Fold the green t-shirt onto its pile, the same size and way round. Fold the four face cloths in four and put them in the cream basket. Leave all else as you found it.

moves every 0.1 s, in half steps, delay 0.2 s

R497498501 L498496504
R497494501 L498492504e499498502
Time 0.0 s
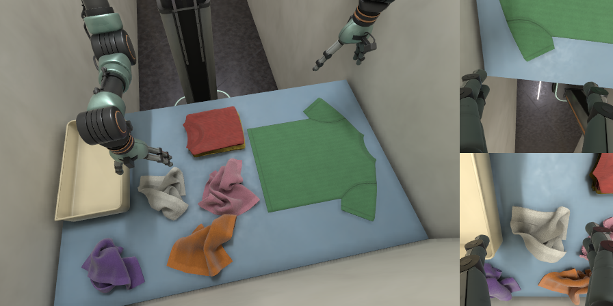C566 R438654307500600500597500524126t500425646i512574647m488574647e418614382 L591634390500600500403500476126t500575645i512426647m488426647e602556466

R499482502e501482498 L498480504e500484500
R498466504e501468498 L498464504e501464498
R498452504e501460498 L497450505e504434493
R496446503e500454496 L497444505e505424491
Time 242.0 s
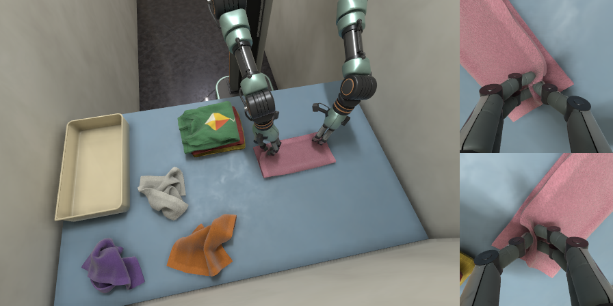C566 R538683333525595483582470452000t500488645i512505648m488506646e500596413 L586683345484597480549526583000t500504645i512491647m488490646e593595431

hold
R498484504t500525485i500479487m500484491 L501482503t500477485i500522488m500518491
R498474504t500506495i500500496m500502498 L501472503t500499496i500502496m500500497
R500478504t500482500i500524499m500524501 L500478504t500526501i500479499m500480500
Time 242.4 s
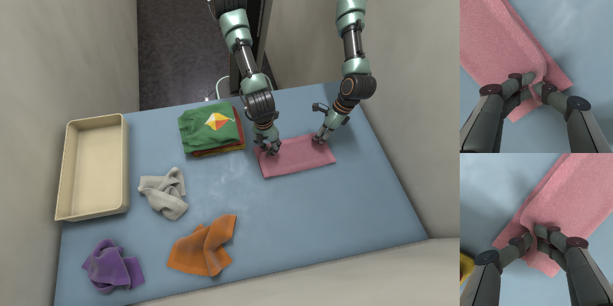C566 R538683333525595483582470452000t500488645i512505648m488506646e500596413 L586683345484597480549526583000t500504645i512491647m488490646e593596431

R500488504t500473501i500531500m500526502 L499490506t500529502i500472500m500474501
Rt500470501i500534500m500531501 Lt500536501i500469500m500470501
Rt500483500i500519500m500518500 L499496502t500520500i500483500m500484501
Rt500495499i500507499m500509499 Lt500510500i500493500m500494500
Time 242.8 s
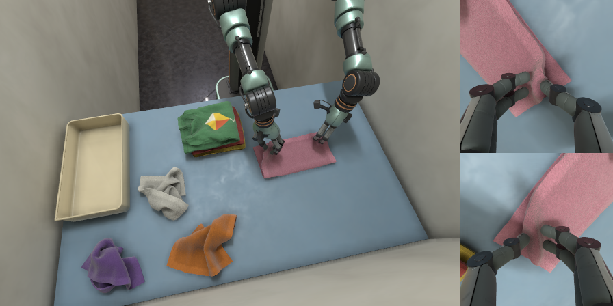C566 R538679333525595483582470452028t500476645i512520647m488521646e500598415 L586679345484597480549526583026t500520645i512478647m488477646e592598433

Rm500502500 Lt500502500
Rt500501500 Li500501500
Lt500499500
R498496504 L501496503
R498494504
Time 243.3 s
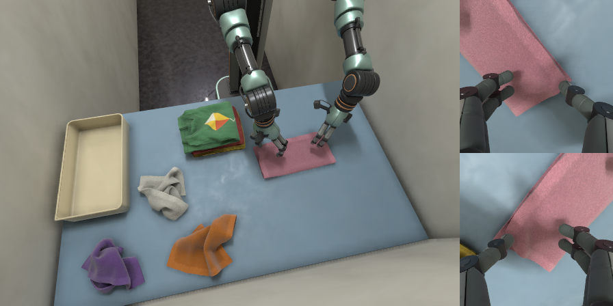C566 R538679333525595483582470452061t500461645i512538646m488538647e500598415 L586679345484597480549526584061t500540646i512461647m488461647e592598433

L501494503
R500494504 L500494504
R500490504 L500490504
R500482504 L500484504
R499474502 L500474504
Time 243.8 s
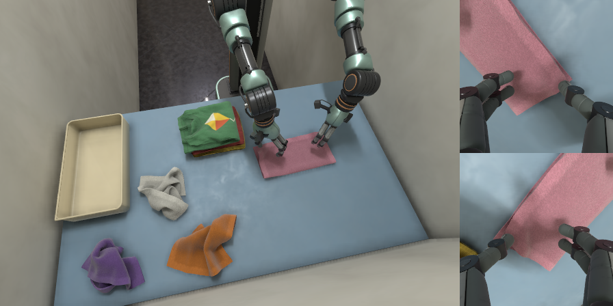C566 R538678333525595483582470452061t500461645i512538646m488538647e500598416 L586678345484597480549526584060t500539646i512462647m488462647e592598434

R500468504 L498466504
R501460503 L499460502
R501460503 L499460502
R499474502 L500474504
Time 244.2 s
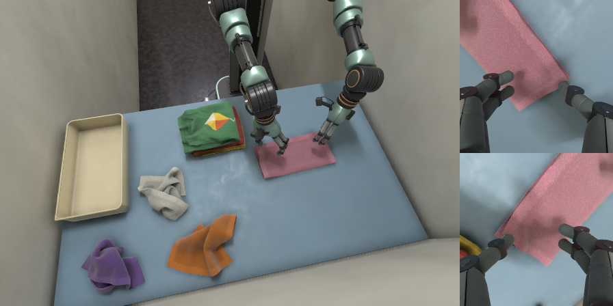C566 R538674333525595483582470452061t500461645i512538646m488538647e500600417 L586674345484597480549526583060t500539646i512462647m488462647e591600435

hold
R499496502
hold
hold
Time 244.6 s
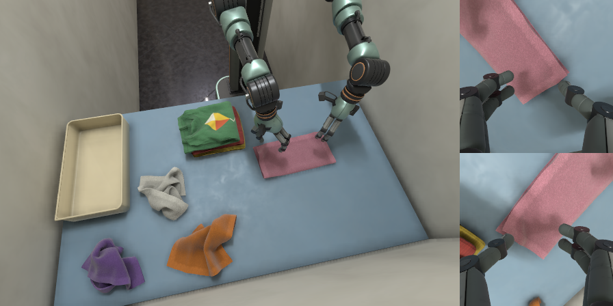C566 R538669333525595483582470452061t500461645i512538646m488538647e500601419 L586669345484597480549526584060t500539646i512462647m488462647e590601437

hold
L499496502
L500498500
hold
hold
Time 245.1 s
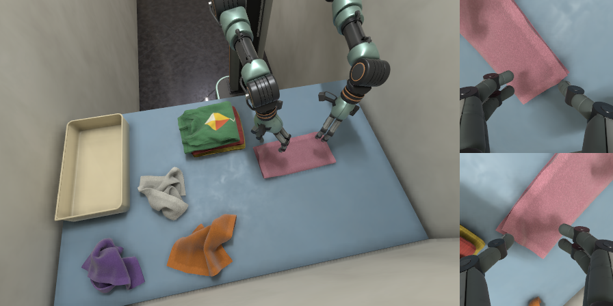C566 R538669333525595483582470452061t500461645i512538646m488538647e500601419 L586669345484597480549526584060t500539646i512462647m488462647e590601436

hold
L504486525500502500500
L510476549499504502500
L513472560497504501500
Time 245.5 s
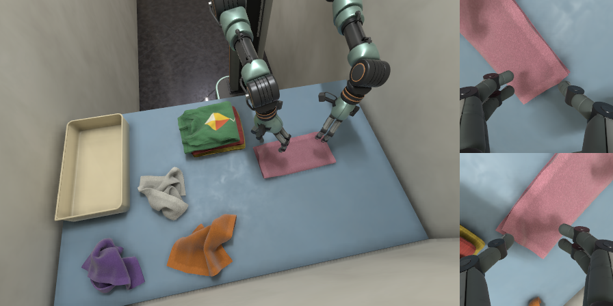C566 R538669333525595483582470452061t500461645i512538646m488538647e500601419 L586668345484597480549526583060t500539646i512462647m488462647e591601436

L513470560497504501500
L513472560499504502500
L514474558
R499498502 L513474555499504502500
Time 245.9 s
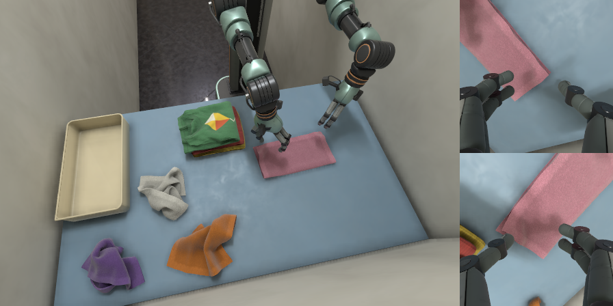C566 R538669333525595483582470452061t500461645i512538646m488538647e500601419 L588663357482596479551528582060t500539646i512462647m488462647e589610448

L512472557
L512472557499504502500
L511474554
L507484533502502501500
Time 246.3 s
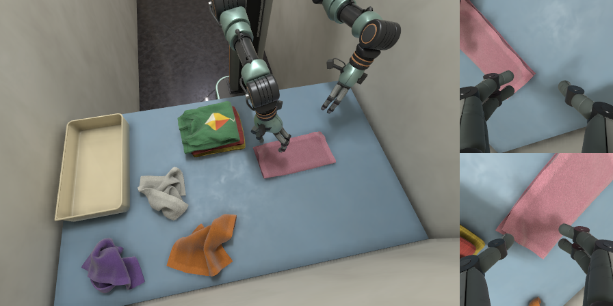C566 R538669333525595483582470452061t500461645i512538646m488538647e500601419 L591657369481596478553529580060t500539646i512462647m488462647e589616458

L502494513
hold
hold
hold
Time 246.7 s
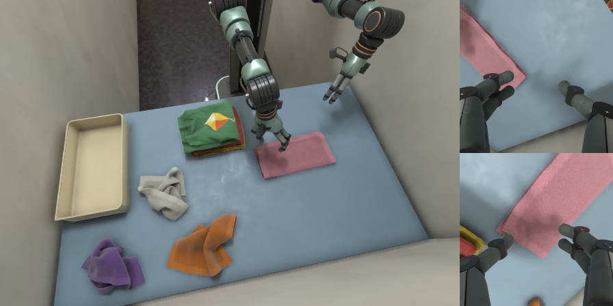C566 R538669333525595483582470452061t500461645i512538646m488538647e500601419 L593655375480596479553529579060t500539646i512462647m488462647e590618463

hold
hold
R498498504501502498500 B500499502
R495498504 B500498503
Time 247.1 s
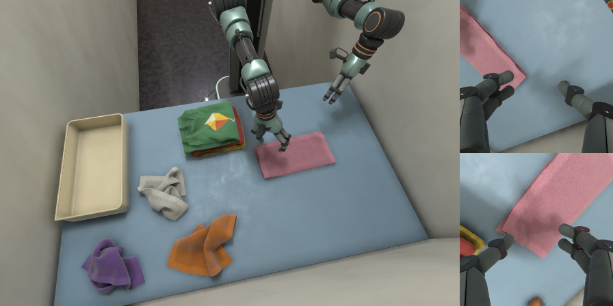C566 R538669333525595483582470452061t500461645i512538646m488538647e500601419 L593655375480596479553529579060t500539646i512462647m488462647e590618463

R491498504500502500500 B501497505
R488498505 B501496507
R488498505500504500500 B501495509
R488498505500506500500 B501494510
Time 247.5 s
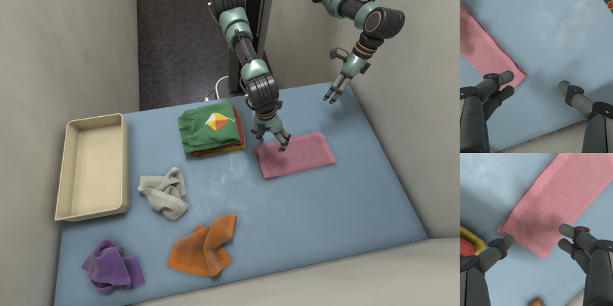C566 R538669333525595484582470451061t500461645i512538646m488538647e499602419 L593655375480596479553529580060t500539646i512462647m488462647e589618463

R486498508500506500500 B502493512
R484496509500504500500 B502492513
R480498507500506500500 B502492514
R480498507498506499500 B502491516
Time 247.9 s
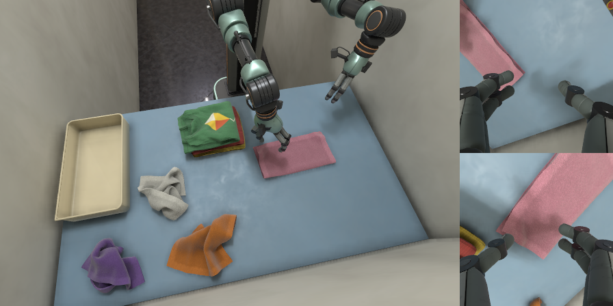C566 R538669333525595484582470451061t500461645i512538646m488538647e498604418 L595655376481596478550529582060t500539646i512462647m488462647e588618464

R479498509498508499500 B502490518
R478498511500508500500 B502489519
R474498511500508500500 B502489520
R474498511500508500500 B503488521
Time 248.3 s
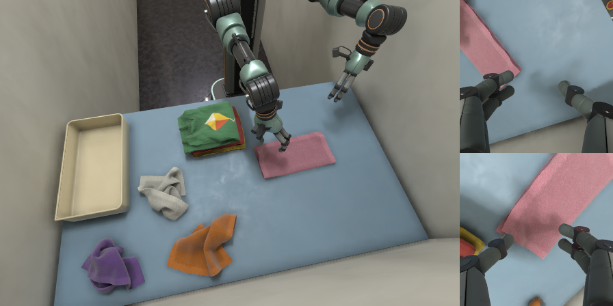C566 R538669333526595483582469451061t500461645i512538646m488538647e496607418 L597655377482596477546529584060t500539646i512462647m488462647e586618465

R474498511500508500500 B503488521
R474498511500508500500 B503487522
R473498512500510500500 B503487524
R470498513500510500500 B503486524
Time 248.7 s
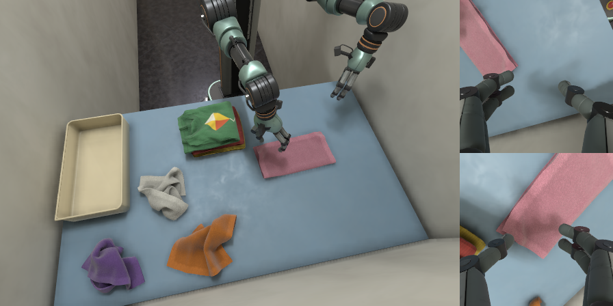C566 R538669333526595483582469451061t500461645i512538646m488538647e493610417 L599655379483596476541529587060t500539646i512462647m488462647e583618466

R469498510500510500500 B503486524
R468498512500510500500 B503486525
R470498513500510500500 B503486525
R470498513500510500500 B503486525
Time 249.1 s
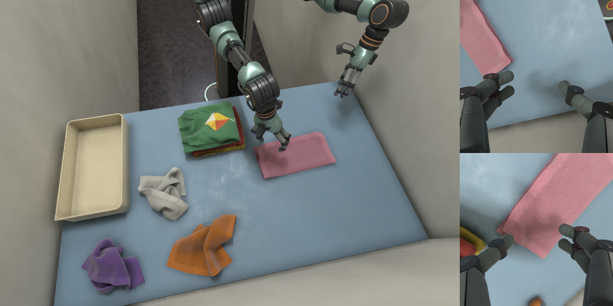C566 R538669333526595483582469451061t500461645i512538646m488538647e489613416 L602655382485596475534529589060t500539646i512462647m488462647e580618468

R471498511500510500500 B504486525
R471498511500510500500 B504486524
R473500512500510500500 B503486524
R471498511500510500500 B503486524
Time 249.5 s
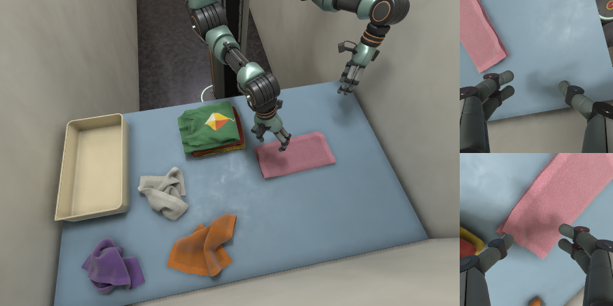C566 R538668334526595483582469451061t500461645i512538646m488538647e485616414 L605655385487596474527529592060t500539646i512462647m488462647e577618469

R471498511500510500500 B503487524
R473498512500508500500 B503487523
R474498511500508500500 B502487522
R475498509500508500500 B502488521
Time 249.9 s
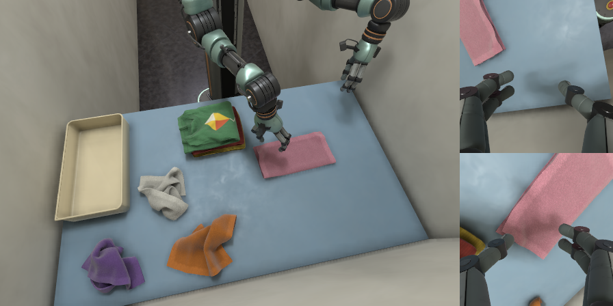C566 R538669334526595483581469451061t500461645i512538646m488538647e481618411 L607655388489596473521529593060t500539646i512462647m488462647e573618469

R476498510500508500500 B503489520
R478498511500508500500 B503490519
R479498509499508502500 B502490518
R480498507499506502500 B502490516
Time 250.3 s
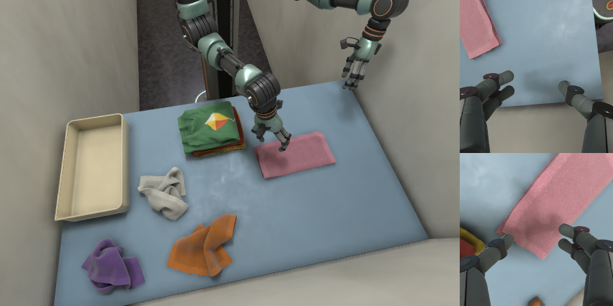C566 R538669334526595483582469451061t500461645i512538646m488538647e478620409 L609655391491596472515529595060t500539646i512462647m488462647e570618470

R482498508500506500500 B502491514
R483498507500506500500 B502492514
R485498506500504500500 B501494512
R487498507500504500500 B501494510
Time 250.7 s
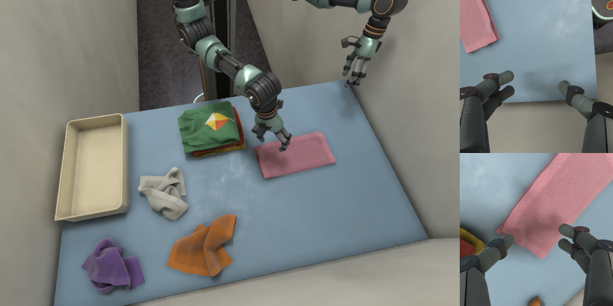C566 R538669334525595483582469451061t500461645i512538646m488538647e475621406 L610655393492596472511529595060t500539646i512462647m488462647e568618470

R490498506 B501495508
R493498505500502500500 B501496507
R494498503500502500500 B501497506
R495498504500502500500
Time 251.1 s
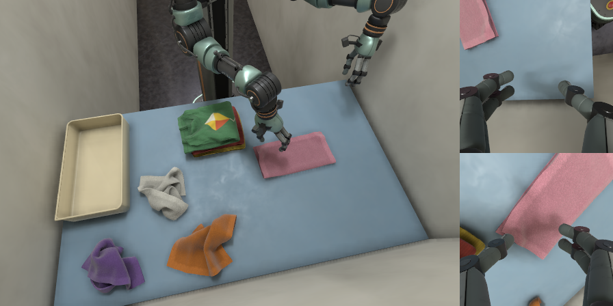C566 R538669334525595483582470451061t500461645i512538646m488538647e473621404 L611655394493596472508529595060t500539646i512462647m488462647e566618470

B500499502
hold
hold
hold
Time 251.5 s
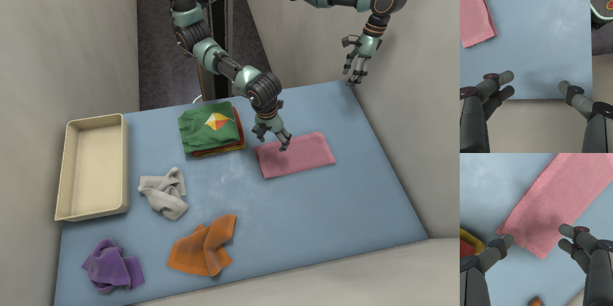C566 R539669334525595483582470451061t500461645i512538646m488538647e472621404 L612655394493596472507529596060t500539646i512462647m488462647e566618470

R513502500500488504500t500498500i500502500m500502500
R530504498501474510500
R538506498503470511500i500502500
R538506498502470513500
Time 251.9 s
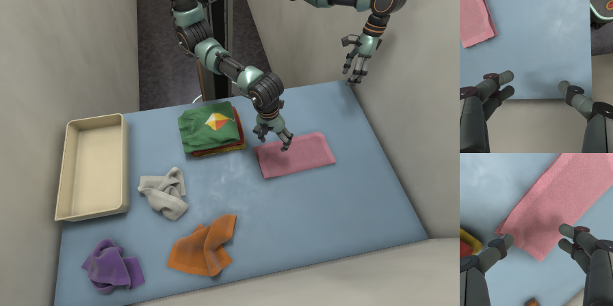C566 R541669334524596485585471456062t500460645i512538646m488539647e474621403 L611655395493596472507529596060t500539646i512462647m488462647e565618470

R537506500502470513500
R537504500503470511500
R537506500503470511500
R535506499500470512500
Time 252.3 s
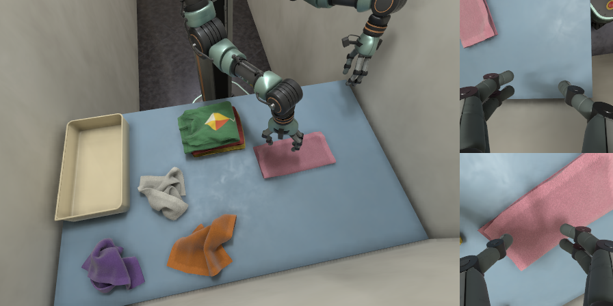C566 R549671333518598492595481476064t500459645i512540646m488540647e484618399 L612655394493596472507529596060t500539646i512462647m488462647e565618470

R535506499500470512500
R535506499501470510500
R537506500503470511500
R535506499502470513500
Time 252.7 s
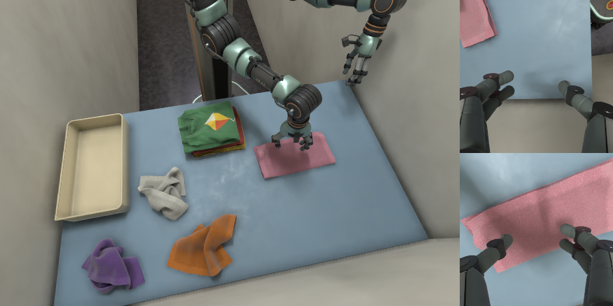C566 R556673333511599497599489498064t500459645i512540646m488540647e495613394 L612655395493596472507529596060t500539646i512462647m488462647e565618470

R537506500500470512500
R533504498501472510500
R521500500502482505500
hold
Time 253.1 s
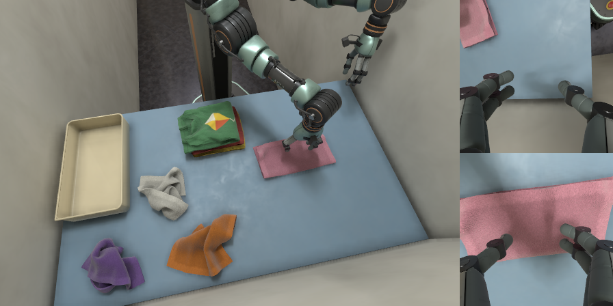C566 R564675332502600500598498520064t500459645i512540646m488540647e505605388 L612655395493596472507529596060t500539646i512462647m488462647e565618470

hold
hold
R496510500
R496520500
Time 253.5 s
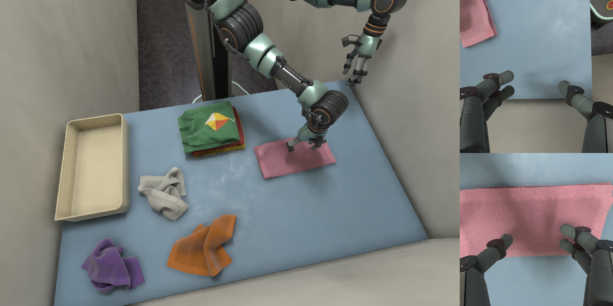C566 R566675332501600500597499525064t500459645i512540646m488540647e508601386 L612655395493596472507529596060t500539646i512462647m488462647e565618470

R493524501
R493524501
R493524501
R493522501
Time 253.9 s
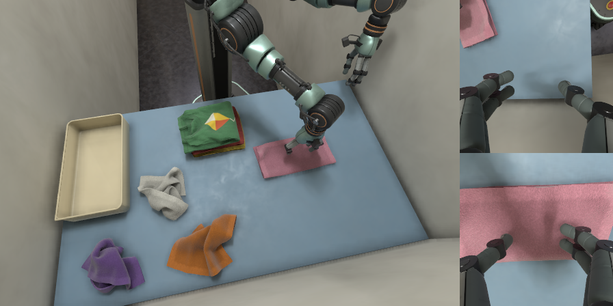C566 R565680332501600500597499525064t500459645i512540646m488540647e508601385 L612655395493596472507529596060t500539646i512462647m488462647e565618470

R493524501
R494522499
R496512500
R495506502
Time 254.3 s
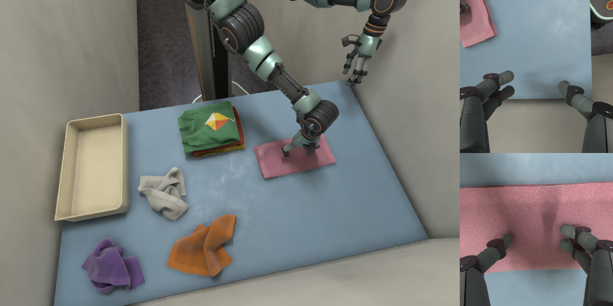C566 R564685332501600501597499525064t500459645i512540646m488540647e509599383 L612655395493596472507529596060t500539646i512462647m488462647e565618470

Ri500501501
Rt500499501
Rt500504501i500496501m500496500
Rt500505500i500495500m500495500
Rt500505500
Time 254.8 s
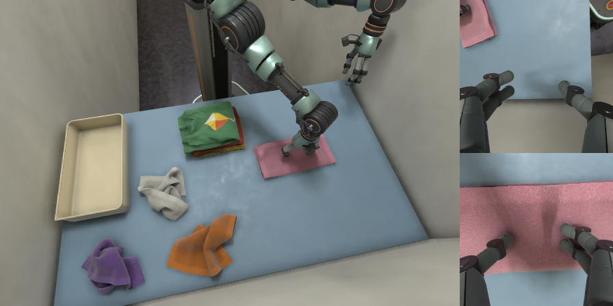C566 R564685332501600500597498525064t500459645i512540647m488540646e509598382 L612655395493596472507529596060t500539646i512462647m488462647e565618470

Rt500505500i500495500m500495500
Rt500505500i500495500m500495500
Rt500505500i500495500m500495500
Rt500505500i500495500m500495500
Rt500505500i500495500m500495500
Rt500505500i500495500m500495500
Rt500505500i500495500m500495500
Rt500505500i500495500m500495500
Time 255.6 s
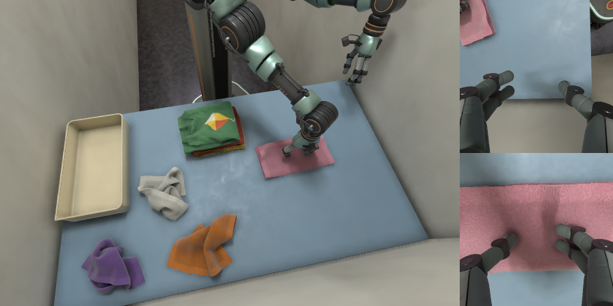C566 R565685331501600500597499525051t500465646i512533647m488534646e509598382 L612655395493596472507529596060t500539646i512462647m488462647e565618470

Rt500505500i500495500m500495500
Rt500505500i500495500m500495500
Rt500505500i500495500m500495500
Rt500505500i500495500m500495500
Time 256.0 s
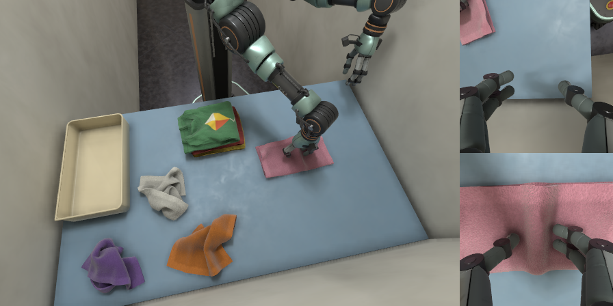C566 R565685331501600500597499525044t500468646i512529647m488530646e509598382 L612655395493596472507529596060t500539646i512462647m488462647e565618470

Rt500505500i500495500m500495500
Rt500505500i500495500m500495500
Rt500505500i500495500m500495500
Rt500505500i500495500m500495500
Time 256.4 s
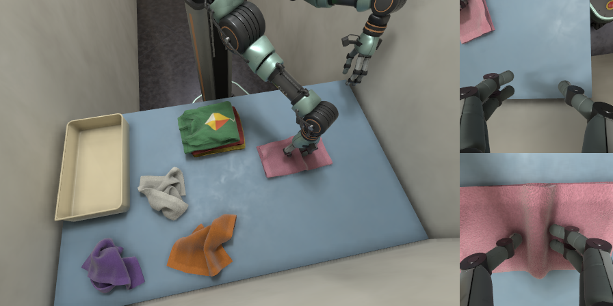C566 R564685331501600500597499525036t500472646i512525647m488526646e509598382 L612655395493596472507529596060t500539646i512462647m488462647e565618470

Rt500505500i500495500m500495500
Rt500505500i500495500m500495500
Rt500505500i500495500m500495500
Rt500506500i500495500m500495500
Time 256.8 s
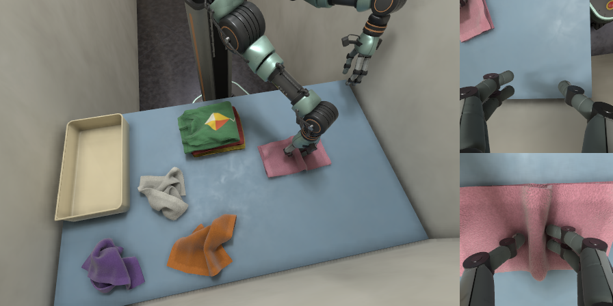C566 R564685331501600500597499525028t500476646i512521646m488521646e509598382 L612655395493596472507529596060t500539646i512462647m488462647e565618470

Ri500495500m500495500
Rt500506500i500495500m500495500
Rt500506500i500495500m500495500
Rt500506500i500495500m500495500
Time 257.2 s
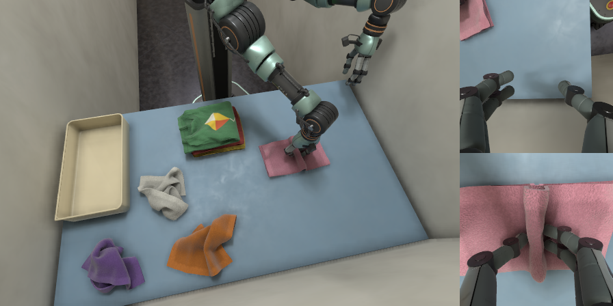C566 R564685331501600500597499525019t500481646i512516646m488517646e509598382 L612655395493596472507529596060t500539646i512462647m488462647e565618470

Rt500500499i500495500m500495500
Ri500495500m500495500
Ri500494500m500494500
Ri500494500m500494500
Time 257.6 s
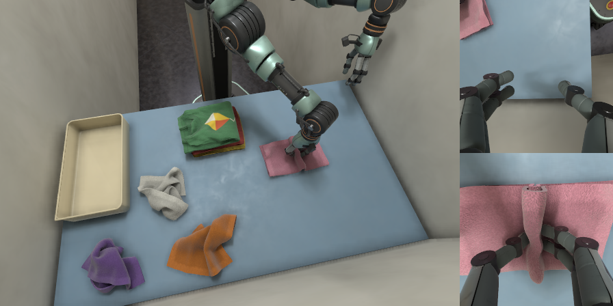C566 R565685331501600500597499525013t500483646i512513647m488513647e509598382 L612655395493596472507529596060t500539646i512462647m488462647e565618470

Ri500494500m500494500
Rt500500501i500493499m500494499
Rt500501500i500498499m500493499
Rt500501500m500493499
Ri500498499m500498499
Rt500513495i500489496m500491495
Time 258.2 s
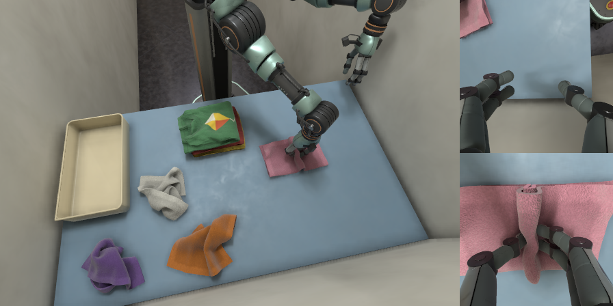C566 R565685331502600500597498525011t500480646i512508647m488507648e509598382 L612655395493596472507529596060t500539646i512462647m488462647e565618470

Rt500524489i500481491m500483490
Rt500531484i500475487m500476487
hold
Rt500527485m500478488
Ri500478488
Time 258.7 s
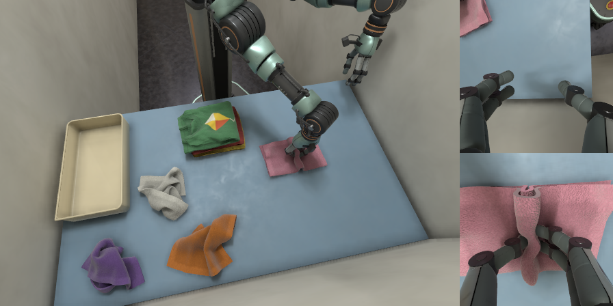C566 R565685331502600500597498525004t500484644i512505646m488506646e509598382 L612655395493596472507529596060t500539646i512462647m488462647e565618470

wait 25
R494484503
R494464503
R495452504
R496446503
R498446504
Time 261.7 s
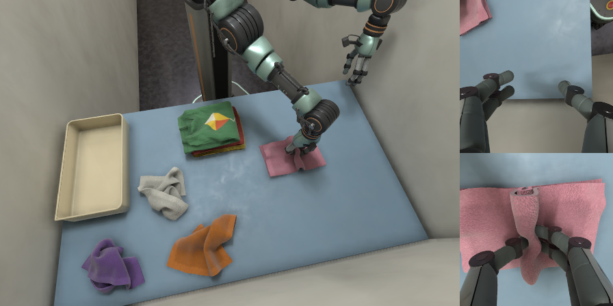C566 R564682331501600500597499525004t500485644i512505646m488506646e508601384 L612655394493596472507529596060t500539646i512462647m488462647e565618470

R501446503
R499448502
R499450502
R499448502
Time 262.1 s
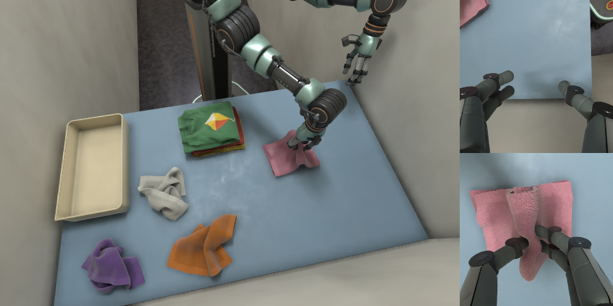C566 R564671332501600500597499525004t500485644i512505646m488506646e507603387 L612655395493596472507529596060t500539646i512462647m488462647e565618470

R499450502
R500448500
R500448500
R500446500
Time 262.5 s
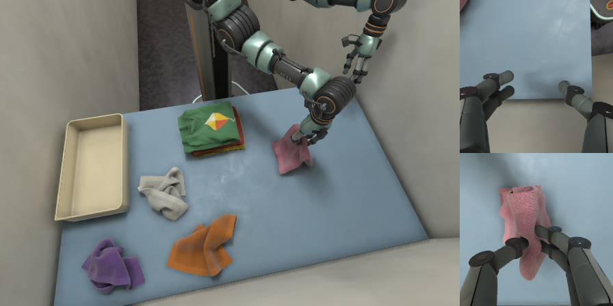C566 R564661332501600500597499525004t500485644i512505646m488506646e507604388 L612655395493596472507529596060t500539646i512462647m488462647e565618470

R499448502
R499448502
R499450502
R499450502
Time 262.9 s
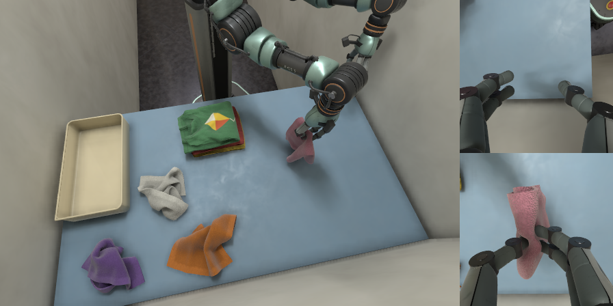C566 R564650331501600500597499525004t500485644i512505646m488506646e508603388 L612655395493596472507529596060t500539646i512462647m488462647e565618470

R499452502
R499468502
R499488502
hold
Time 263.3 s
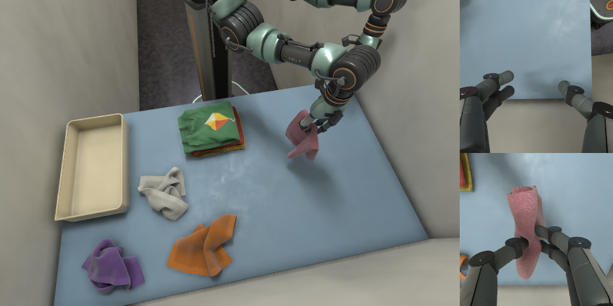C566 R565640331501600500597499525004t500485644i512505646m488506646e510601387 L612655395493596472507529596060t500539646i512462647m488462647e565618470

hold
hold
hold
hold
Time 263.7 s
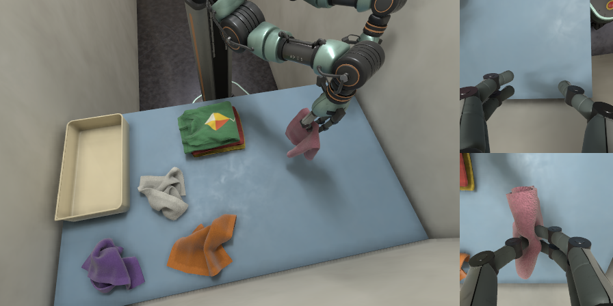C566 R565639331501600500597499525004t500485644i512505646m488506646e510600386 L612655395493596472507529596060t500539646i512462647m488462647e565618470

R499500502
hold
hold
hold
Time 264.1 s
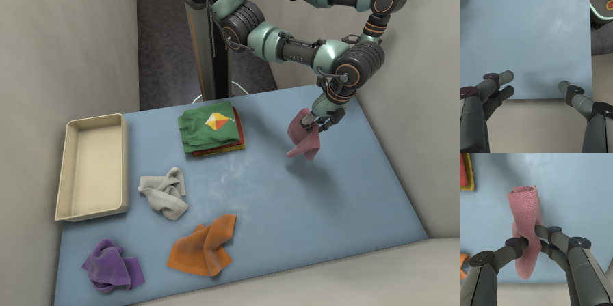C566 R565639331501600500597499525004t500485644i512505646m488506646e510600386 L612655395493596472507529596060t500539646i512462647m488462647e565618470

hold
hold
hold
hold
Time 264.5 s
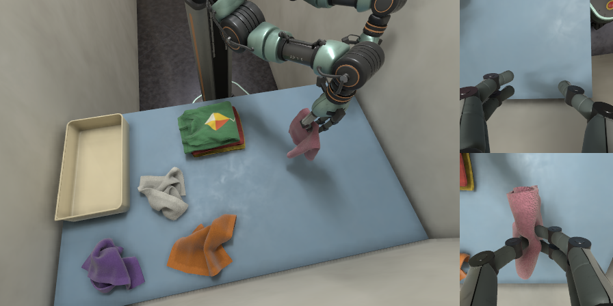C566 R565639331501600500597499525004t500485644i512505646m488506646e510600386 L612655395493596472507529596060t500539646i512462647m488462647e565618470

hold
hold
hold
hold
